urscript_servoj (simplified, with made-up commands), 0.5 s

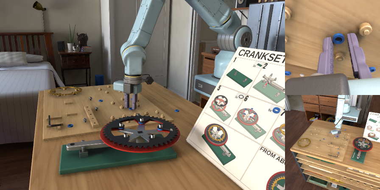R joints -7 49 -2 109 -3 25 -43, 547 48 854, 1 0 -100, 63 -78 0, 21. Torso joints 581. Base. Camera 822 866 1156, -34 -89 -29, -93 35 1
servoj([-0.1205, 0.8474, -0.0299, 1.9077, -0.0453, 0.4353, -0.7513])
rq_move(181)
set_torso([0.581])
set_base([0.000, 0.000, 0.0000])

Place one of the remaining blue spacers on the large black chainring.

servoj([-0.1229, 0.8555, -0.0312, 1.9035, -0.0454, 0.4334, -0.7488])
rq_move(222)
